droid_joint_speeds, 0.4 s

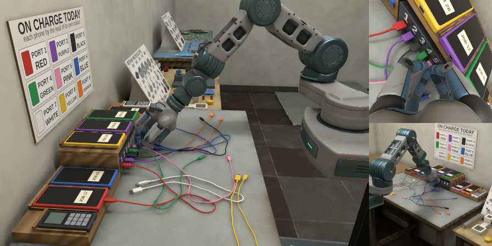R joints 72 -88 51 96 2 -10 90, 682 -5 49, 66 16 -73, 26 -97 2, 11, tips 0 -20 158, 7 0 156, 0 10 158, -8 0 156. Torso joints 591. Base. Camera 433 862 530, 11 -90 -42, -99 -12 0

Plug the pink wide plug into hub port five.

[-0.02, 0.02, 0.01, -0.02, 0.00, 0.01, 0.00, 1.00, 0.000, 0.000, 0.000, 0.000, 0.000, 0.000, 0.000, 0.000, 0.000, 0.000, 0.000, 0.000, 0.000, 0.000, 0.000, 0.000]
